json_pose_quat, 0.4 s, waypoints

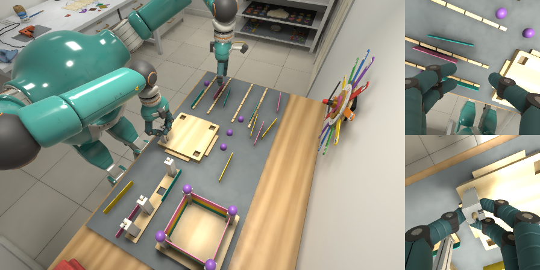R 410 12 101, 1 5 -100, 24 97 5, 5, tips 0 -14 144, 12 16 147, -12 0 144. L 486 288 173, 0 1 -100, 38 -93 -1, 41, tips 0 30 145, 12 -29 146, -12 -29 146. Camera 774 -295 651, -34 52 -79, 85 52 -3
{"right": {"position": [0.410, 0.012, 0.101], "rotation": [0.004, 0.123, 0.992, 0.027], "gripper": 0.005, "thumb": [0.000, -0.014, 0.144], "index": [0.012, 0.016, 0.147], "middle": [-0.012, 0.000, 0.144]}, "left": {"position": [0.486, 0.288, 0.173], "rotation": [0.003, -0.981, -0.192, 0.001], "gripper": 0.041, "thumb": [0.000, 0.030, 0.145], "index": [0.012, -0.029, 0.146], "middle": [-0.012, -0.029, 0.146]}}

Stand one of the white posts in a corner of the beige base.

{"right": {"rotation": [0.004, 0.123, 0.992, 0.025], "gripper": 0.007, "thumb": [0.000, -0.016, 0.144], "index": [0.012, 0.017, 0.147], "middle": [-0.012, 0.002, 0.144]}, "left": {"gripper": 0.042, "thumb": [0.000, 0.031, 0.145]}}
